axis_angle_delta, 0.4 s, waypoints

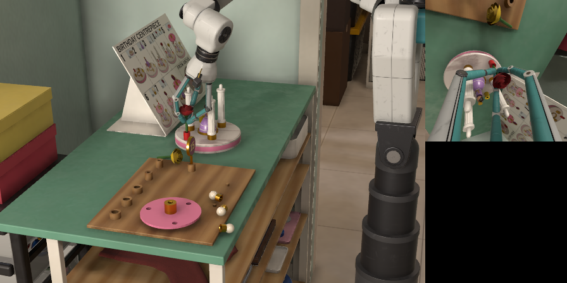R 583 -60 88, 34 -9 -94, 90 -28 35, 2, tips 0 -6 199, 7 4 199, -6 4 199. Camera -169 1614 813, 34 -85 -40, -93 -37 -2

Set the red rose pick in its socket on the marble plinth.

position: 0.0 0.0 -1.3; rotation: 0.86 0.51 0.02 0.2; gripper: 0.0; thumb: 0.0 0.8 -0.3; index: -1.4 -0.6 -0.6; middle: 1.5 -0.7 -0.7
